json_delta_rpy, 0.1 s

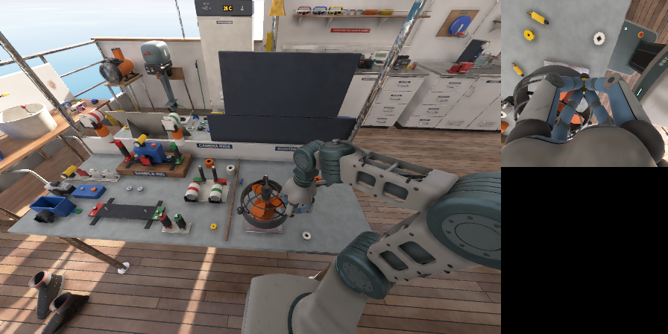R 378 71 181, 0 0 -100, -88 47 0, 12, tips 0 -16 158, 15 0 157, 0 14 157, -16 0 158. Base. Head 9 45. Camera 19 176 736, 70 11 -71, 16 -99 0

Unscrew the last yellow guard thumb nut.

{"arm": {"rotation": {"roll": -0.1, "pitch": 0.0, "yaw": 12.8}, "grip": 0.09, "index": {"index_x": 1.2, "index_y": 0.0, "index_z": 0.8}}}
